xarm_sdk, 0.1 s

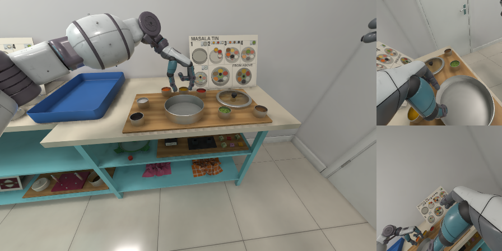R 593 -227 1213, 29 90 -32, 95 -30 5, 119, tips 21 -14 152, 30 130 154, 6 130 155. L 810 202 973, -17 -10 -98, -44 90 -1, 29, tips 21 -24 153, 22 -92 155, 8 -54 93. Camera 258 23 1242, 73 20 -65, 27 -96 0
right.set_servo_cartesian([593.0, -226.5, 1212.8, 171.9, -71.1, 80.5])
right.set_gripper_position(850)
right.move_thumb(21.3, -13.5, 151.9)
right.move_index(29.9, 129.6, 153.6)
right.move_middle(5.7, 130.2, 154.5)
left.set_servo_cartesian([810.1, 201.6, 972.9, -179.4, -11.5, -154.1])
left.set_gripper_position(205)
left.move_thumb(21.5, -24.0, 153.3)
left.move_index(21.9, -92.1, 154.8)
left.move_middle(8.3, -54.0, 92.8)

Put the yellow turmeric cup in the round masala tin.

right.set_servo_cartesian([593.4, -226.7, 1212.7, 171.9, -71.1, 80.5])
left.set_servo_cartesian([833.0, 208.9, 971.9, -179.4, -11.5, -152.1])
left.set_gripper_position(275)
left.move_thumb(21.5, -16.0, 153.3)
left.move_index(21.9, -100.1, 154.8)
left.move_middle(8.7, -54.1, 93.0)
